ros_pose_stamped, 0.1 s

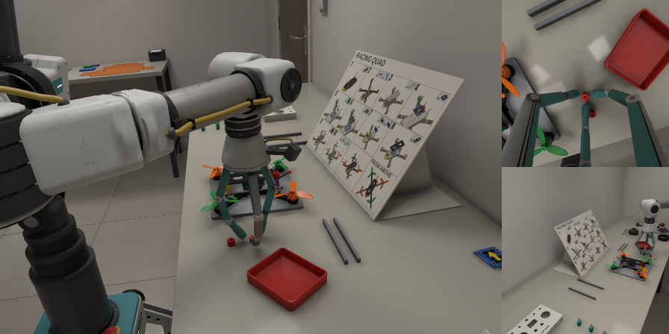R 504 -281 19, 0 1 -100, -78 -62 0, 25, tips 0 -19 200, 16 10 200, -16 9 200. Base. Camera 468 -860 428, 7 90 -42, 99 -11 -8
pose: {position: {x: 0.5040, y: -0.2811, z: 0.0195}, orientation: {x: -0.901, y: 0.435, z: 0.001, w: 0.003}}
gripper: {position: 0.0251}
thumb: {thumb_x: 0.0000, thumb_y: -0.0191, thumb_z: 0.1998}
index: {index_x: 0.0163, index_y: 0.0096, index_z: 0.2003}
middle: {middle_x: -0.0163, middle_y: 0.0095, middle_z: 0.2000}
base: {forward: 0.0000, left: 0.0000, turn_left: 0.000}

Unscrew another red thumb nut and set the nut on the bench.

pose: {position: {x: 0.5014, y: -0.2627, z: 0.0598}, orientation: {x: -0.813, y: 0.583, z: 0.001, w: 0.004}}
gripper: {position: 0.0244}
thumb: {thumb_x: 0.0000, thumb_y: -0.0180, thumb_z: 0.1999}
index: {index_x: 0.0161, index_y: 0.0095, index_z: 0.1993}
middle: {middle_x: -0.0166, middle_y: 0.0098, middle_z: 0.2003}
base: {forward: 0.0000, left: 0.0001, turn_left: 0.000}
